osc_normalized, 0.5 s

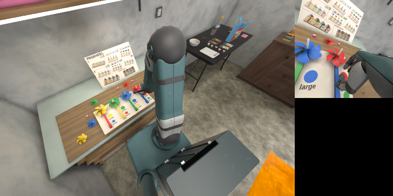R 453 -66 74, 4 14 -99, 91 -41 -2, 10, tips 18 29 107, 17 65 108, 7 43 74. Base. Camera 1 138 752, 48 -27 -84, -49 -87 0

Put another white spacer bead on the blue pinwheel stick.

[-0.151, -0.726, -0.124, -0.086, 0.026, -0.338, 0.79, 0.000, 0.000, 0.000, 0.000, 0.000, 0.000, 0.000, 0.000, 0.000, 0.000, 0.000, 0.000]
